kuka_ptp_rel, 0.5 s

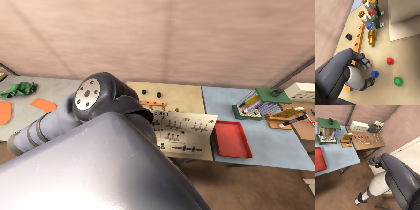R joints -2 119 21 113 104 -62 35, 475 -354 538, 0 0 -100, 100 0 0, 96, tips 15 -12 123, 21 106 124, 4 106 125, -13 107 122, -28 104 102. L joints -64 19 44 103 94 -45 -74, 100 496 47, 0 -1 -100, -98 17 0, 26, tips 15 -26 124, 24 -67 125, 6 -68 125, -10 -40 66, -22 -39 60. Torso joints 888. Base. Head 57 58. Camera 88 57 735, 29 44 -85, 83 -55 0

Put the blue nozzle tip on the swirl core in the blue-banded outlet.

R: PTP_REL {A1 0.05, A2 -0.04, A3 -0.05, A4 0.13, A5 -0.10, A6 0.03, A7 0.10}
L: PTP_REL {A1 7.30, A2 -3.96, A3 1.67, A4 -4.24, A5 -5.20, A6 -5.13, A7 -2.58}
L: GRIP(26.8)
